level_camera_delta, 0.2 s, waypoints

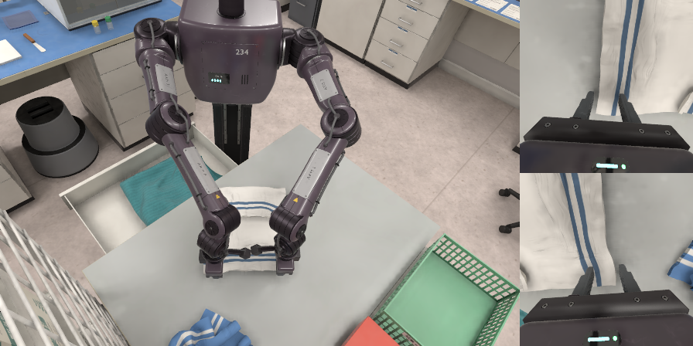R -66 1006 399, 0 100 7, 2 7 -100, 46. L 135 1006 413, 0 100 7, -2 -7 100, 45. Base. Camera 1816, 5 79 61, 100 -7 0

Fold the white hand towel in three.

R500500500500500500497 L500501500500500500497 B500500500
